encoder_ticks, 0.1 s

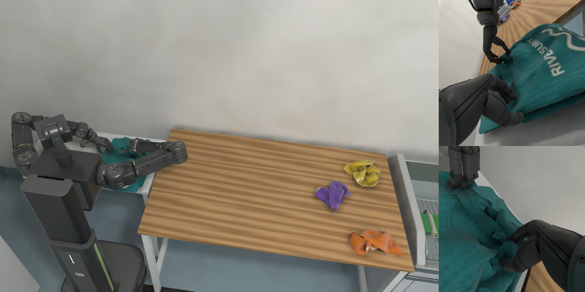R joints 95 57 -117 130 37 -57 78, 471 -159 73, 0 0 -100, 97 25 1, 30, tips 13 17 105, 18 59 105, 4 59 105, -10 60 102, -23 58 91. L joints 93 40 -111 114 84 -34 -2, 455 33 75, 0 0 -100, -25 97 0, 30, tips 13 -17 104, 18 -59 105, 3 -60 106, -11 -60 102, -24 -60 92. Torso joints 690. Base. Camera -884 -792 1651, 69 8 -72, 15 -99 3
3133,2691,717,3524,2475,1402,2939,30,13,17,105,18,59,105,4,59,105,-10,60,102,-23,58,91,3105,2504,782,3344,3003,1660,2029,30,13,-17,104,18,-59,105,3,-60,106,-11,-60,102,-24,-60,92,690,0,0,2048

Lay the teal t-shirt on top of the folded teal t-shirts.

3132,2691,717,3524,2475,1402,2939,21,13,22,105,18,54,105,4,54,105,-10,56,102,-23,53,91,3105,2504,782,3343,3002,1660,2030,22,13,-21,104,18,-55,105,3,-54,106,-11,-55,102,-24,-55,92,690,0,0,2048
